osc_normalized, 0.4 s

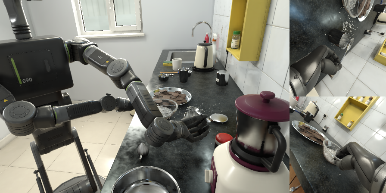R 323 404 960, 10 57 -82, 14 80 58, 0, tips 15 41 124, 21 55 126, 4 57 125, -13 63 121, -27 52 109. L 607 462 1030, 26 94 23, 38 -31 87, 0, tips 16 -40 123, 19 -53 120, 4 -46 117, -12 -73 122, -28 -75 109. Camera 980 -40 1410, -76 50 -42, 57 82 -6

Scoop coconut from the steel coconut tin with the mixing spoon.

[0.000, 0.000, 0.000, 0.000, 0.000, 0.000, 1.00, -0.001, 0.009, -0.001, -0.003, -0.017, -0.011, 0.000, 0.000, 0.000, 0.000, 0.000, 0.000, 0.000, 0.000, 0.000, 0.000, 0.000, 0.000, 0.000, 0.000, 0.000, 1.00, 0.000, 0.000, 0.000, 0.000, 0.000, 0.000, 0.000, 0.000, 0.000, 0.000, 0.000, 0.000, 0.000, 0.000, 0.000]
